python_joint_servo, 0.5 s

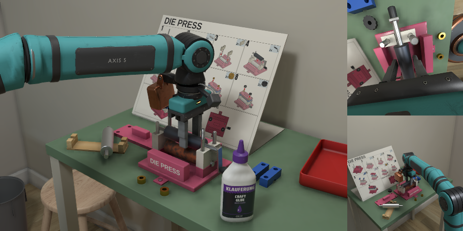R joints 36 7 89 0 84 -111, 605 -389 85, 0 0 -100, -97 26 0, 40. Camera -274 -767 578, 82 40 -41, 43 -90 -1
arm.servo_j([0.622, 0.120, 1.550, 0.001, 1.470, -1.932])
arm.gripper.move(0.040)

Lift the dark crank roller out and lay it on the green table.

arm.servo_j([0.622, 0.120, 1.499, 0.002, 1.523, -1.931])
arm.gripper.move(0.025)
